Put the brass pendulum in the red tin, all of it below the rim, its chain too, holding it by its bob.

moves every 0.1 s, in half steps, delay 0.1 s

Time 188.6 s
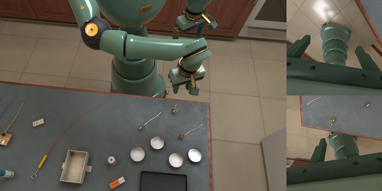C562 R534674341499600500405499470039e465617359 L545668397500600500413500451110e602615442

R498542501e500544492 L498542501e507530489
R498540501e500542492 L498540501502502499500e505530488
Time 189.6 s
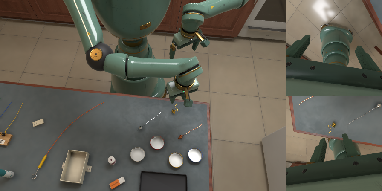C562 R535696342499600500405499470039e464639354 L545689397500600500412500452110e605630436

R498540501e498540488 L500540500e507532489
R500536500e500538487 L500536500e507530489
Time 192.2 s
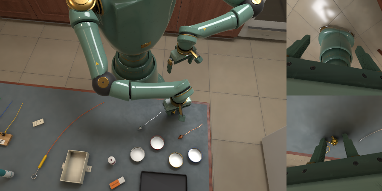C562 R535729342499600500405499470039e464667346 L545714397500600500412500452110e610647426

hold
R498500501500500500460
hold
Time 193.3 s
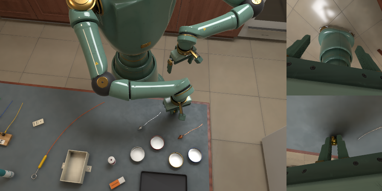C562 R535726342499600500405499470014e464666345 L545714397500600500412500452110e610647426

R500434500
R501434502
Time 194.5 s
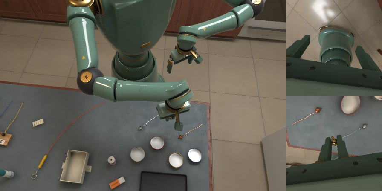C562 R526699323499600501405500470014e456650338 L545714397500600500412500452110e610647426

R461500422
R463500428
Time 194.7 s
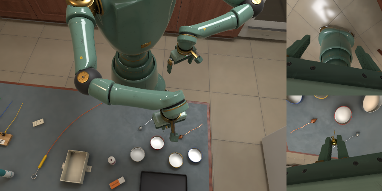C562 R520699312499600501405499470014e454650337 L545714397500600500412500452110e610647426

R469500441
R476498457
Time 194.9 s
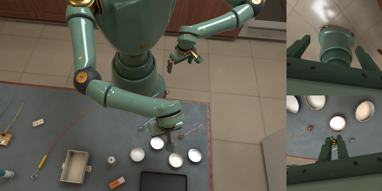C562 R516699305499600501405499470014e453650337 L545714397500600500412500452110e610647426

R488498476
hold
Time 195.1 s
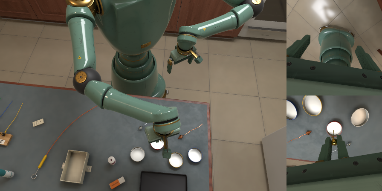C562 R514699301499600501405499470014e453649337 L545714397500600500412500452110e610647426

hold
hold
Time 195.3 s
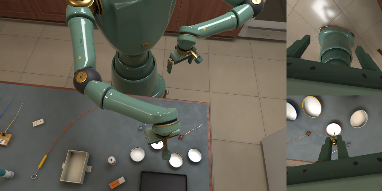C562 R514699300499600500405499470014e453649337 L545714397500600500412500452110e610647426

hold
hold
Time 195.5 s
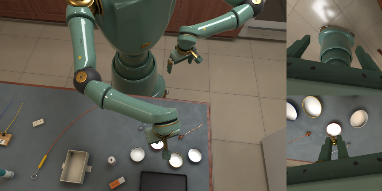C562 R514699300499600500405499470014e453649337 L545714397500600500412500452110e610647426

R499498503
hold
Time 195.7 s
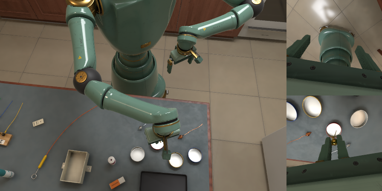C562 R514699300499600500405499470014e453649337 L545714397500600500412500452110e610647426

hold
hold
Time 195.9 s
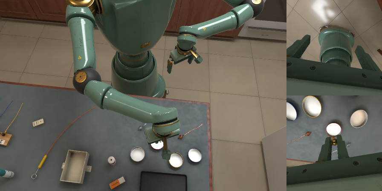C562 R514699300499600500405499470014e453649337 L545714397500600500412500452110e610647426

hold
hold
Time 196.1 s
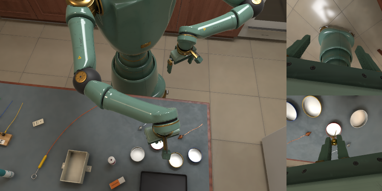C562 R514699300499600500405499470014e453649337 L545714397500600500412500452110e610647426

hold
hold
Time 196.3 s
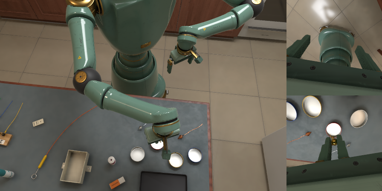C562 R514699300499600500405499470014e453649337 L545714397500600500412500452110e610647426

hold
hold
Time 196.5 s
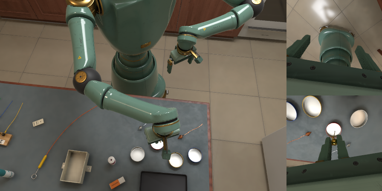C562 R514699300499600500405499470014e453649337 L545714397500600500412500452110e610647426

hold
hold
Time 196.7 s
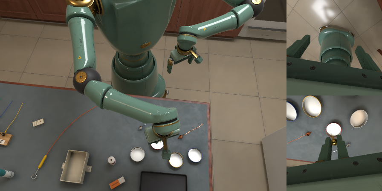C562 R514699300499600500405499470014e453649337 L545714397500600500412500452110e610647426

hold
hold
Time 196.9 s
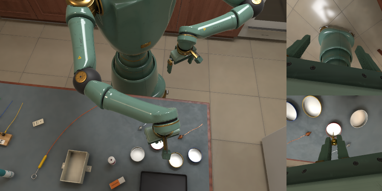C562 R514699300499600500405499470014e453649337 L545714397500600500412500452110e610647426

hold
hold
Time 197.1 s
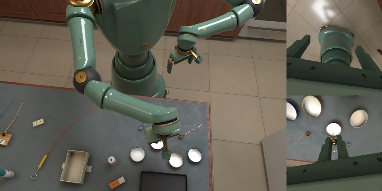C562 R514699300499600500405499470014e453649337 L545714397500600500412500452110e610647426

hold
hold
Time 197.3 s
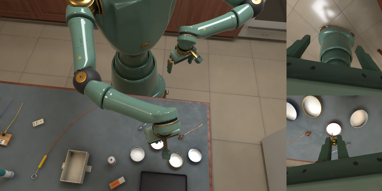C562 R514699300499600500405499470014e453649337 L545714397500600500412500452110e610647426

hold
hold
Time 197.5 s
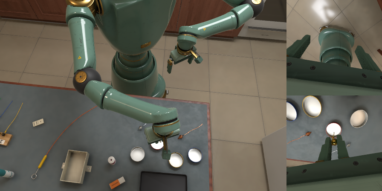C562 R514699300499600500405499470014e453649337 L545714397500600500412500452110e610647426

hold
hold
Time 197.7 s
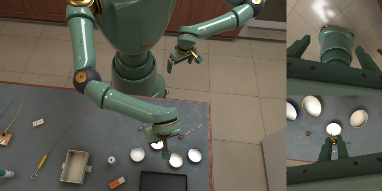C562 R514699300499600500405499470014e453649337 L545714397500600500412500452110e610647426

hold
hold
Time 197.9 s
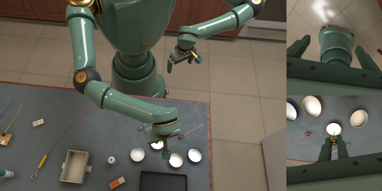C562 R514699300499600500405499470014e453649337 L545714397500600500412500452110e610647426

hold
hold
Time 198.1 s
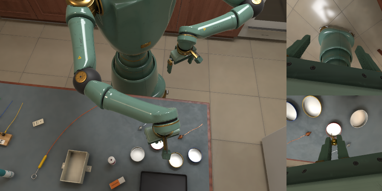C562 R514699300499600500405499470014e453649337 L545714397500600500412500452110e610647426

hold
hold
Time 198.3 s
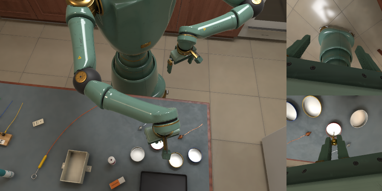C562 R514699300499600500405499470014e453649337 L545714397500600500412500452110e610647426

R496516501
R493536498
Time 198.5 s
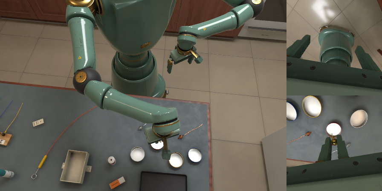C562 R514699300499600500405499470014e453649337 L545714397500600500412500452110e610647426

R492550494
R497550490
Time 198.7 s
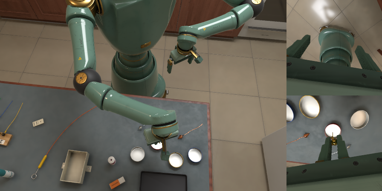C562 R513704300499600500405499470014e453651337 L545714397500600500412500452110e610647426

R508548493
R520544496
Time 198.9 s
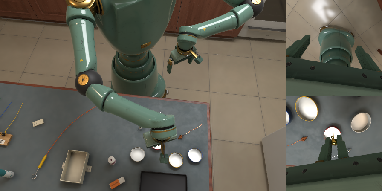C562 R513708299499600501405499470014e453654338 L545714397500600500412500452110e610647426

R526544509
R524542522
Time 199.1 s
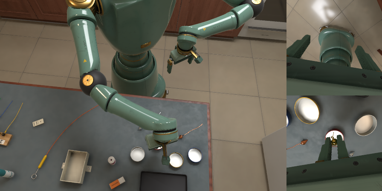C562 R516714299499600501405499470014e456656339 L545714397500600500412500452110e610647426

R508540531
R491536532
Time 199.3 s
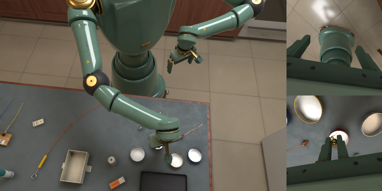C562 R518719301499600500405499470014e458658340 L545714397500600500412500452110e610647426

R481534521
R479532507
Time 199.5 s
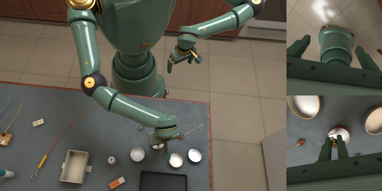C562 R517722304499600500405499470014e456661341 L545714397500600500412500452110e610647426

R485528500
R491520499
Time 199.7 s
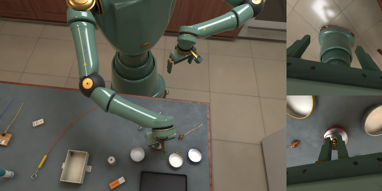C562 R514726305499600500405499469014e454663341 L545714397500600500412500452110e610647426

R496512499
R498506501
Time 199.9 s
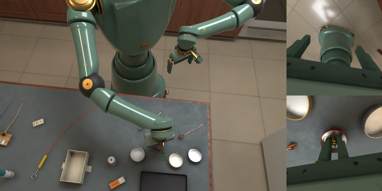C562 R514728304499600500405499470014e453664342 L545714397500600500412500452110e610647426

R501502502
hold
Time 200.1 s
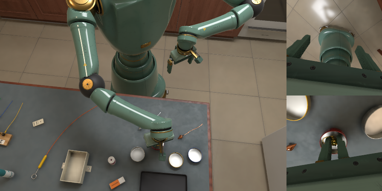C562 R514729304499600500405499470014e453665342 L545714397500600500412500452110e610647426

hold
hold
R500500500500500500510
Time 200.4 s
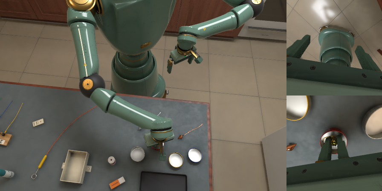C562 R514729305499600500405499470014e453665342 L545714397500600500412500452110e610647426

R500500500500500500508
hold
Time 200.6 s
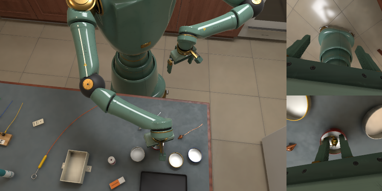C562 R514729304499600500405499469024e454665342 L545714397500600500412500452110e610647426

R498498501
R498490501
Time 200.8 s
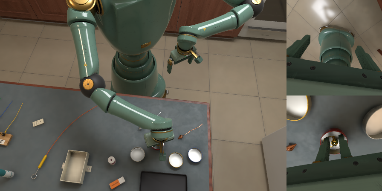C562 R514729304499600500405499469022e454665342 L545714397500600500412500452110e610647426

R498478501
R501458502
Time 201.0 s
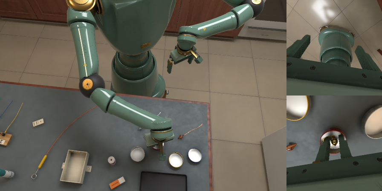C562 R514728304499600500405499470022e453664342 L545714397500600500412500452110e610647426

R501436502
R501418502500500500528
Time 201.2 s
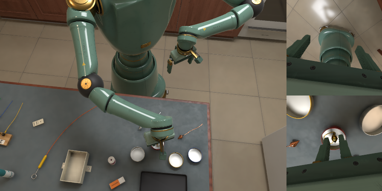C562 R514723305499600500405499469022e453663341 L545714397500600500412500452110e610647426

R500408500
R500414500500500500540
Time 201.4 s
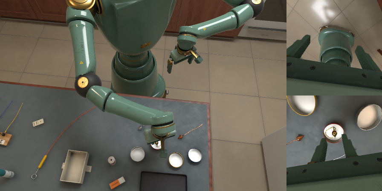C562 R514714305499600500405499470049e451659339 L545714397500600500412500452110e610647426

R500428500500500500540
R499454503500500500533
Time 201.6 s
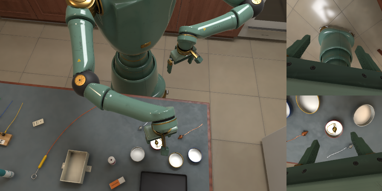C562 R514706304499600499405499470089e451654338 L545714397500600500412500452110e610647426

R499478503
hold
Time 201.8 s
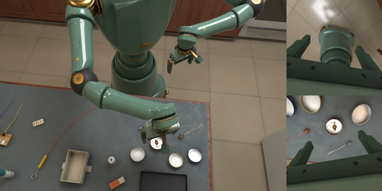C562 R514702305499600499405499470109e450652337 L545714397500600500412500452110e610647426

hold
hold
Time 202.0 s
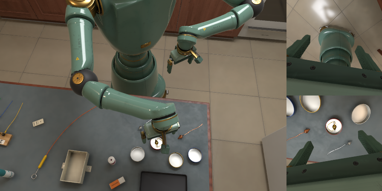C562 R514701305499600499405499470109e450651337 L545714397500600500412500452110e610647426

R500498500
hold
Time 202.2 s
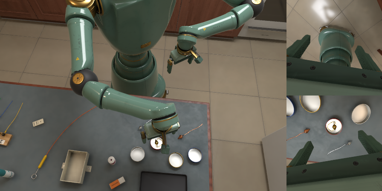C562 R514701305499600499405499470109e450651337 L545714397500600500412500452110e610647426

hold
hold
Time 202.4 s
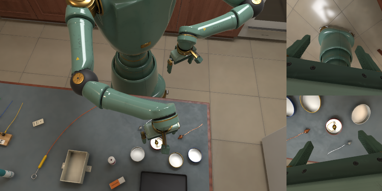C562 R514701304499600500405499470109e450651337 L545714397500600500412500452110e610647426

hold
hold
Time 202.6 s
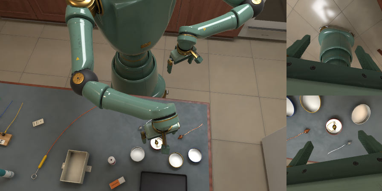C562 R514701304499600500405499470109e450651337 L545714397500600500412500452110e610647426

done
